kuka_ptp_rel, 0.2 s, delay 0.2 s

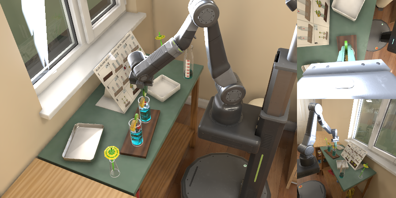R joints -31 27 101 -17 59 -60, 460 98 198, 5 -27 -96, -98 -17 0, 7. Torso joints 469. Base. Camera -104 1158 1220, 34 -66 -67, -91 -41 -6

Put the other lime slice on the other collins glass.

PTP_REL {A1 0.08, A2 0.30, A3 0.19, A4 -0.11, A5 -0.49, A6 0.11}
GRIP(4.4)
